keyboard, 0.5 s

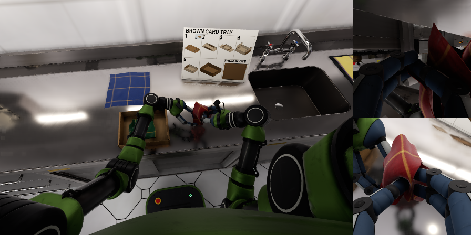R 142 631 375, -33 67 67, 82 -14 55, 1, tips 0 -11 145, 12 8 146, -12 6 146. L 89 712 363, 75 40 -53, 63 -16 76, 0, tips 0 5 146, 12 -1 147, -12 -4 148. Base. Camera 813, 0 88 48, 100 0 0

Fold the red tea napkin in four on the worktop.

R> x1 L> a6 f2 w11
